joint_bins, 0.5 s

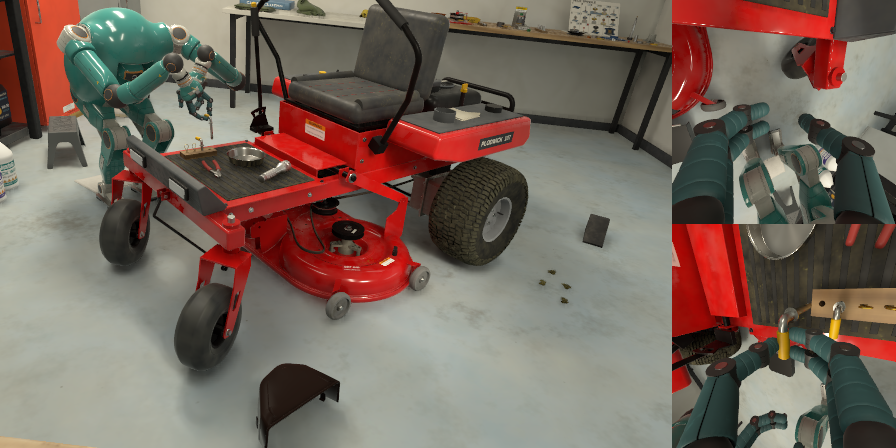R joints 99 18 -7 77 45 -103 137, 677 25 610, 13 50 -86, -8 -86 -51, 8, tips 0 -13 144, 12 12 146, -12 12 146. L joints 85 50 -26 123 78 -97 155, 489 56 595, 3 -44 -90, -17 -89 43, 32, tips 0 25 145, 12 -24 146, -12 -24 146. Torso joints 126. Base. Camera 2377 -1113 1189, -58 68 -45, 73 68 10

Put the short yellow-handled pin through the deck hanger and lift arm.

112 134 113 180 104 141 120 0 128 128 128 128 128 128 128 128 128 134 123 124 112 124 130 119 64 128 128 128 128 128 128 128 128 128 128 128 128 128
